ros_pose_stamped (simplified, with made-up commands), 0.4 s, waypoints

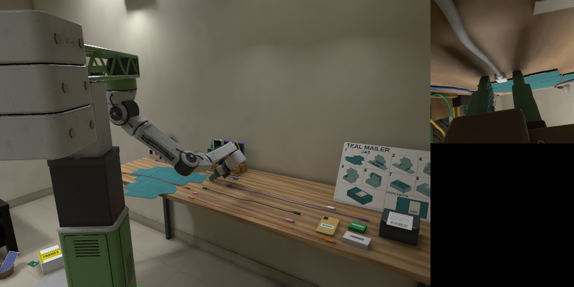R 612 -398 18, 45 62 -64, -81 59 0, 26. Base. Camera -970 -421 626, 97 0 -25, 0 -100 -3
pose: {position: {x: 0.6121, y: -0.3978, z: 0.0184}, orientation: {x: -0.410, y: 0.808, z: 0.192, w: 0.378}}
gripper: {position: 0.0258}
base: {forward: 0.0000, left: 0.0000, turn_left: 0.000}

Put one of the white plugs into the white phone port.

pose: {position: {x: 0.6121, y: -0.3978, z: 0.0178}, orientation: {x: -0.411, y: 0.808, z: 0.191, w: 0.377}}
gripper: {position: 0.0000}
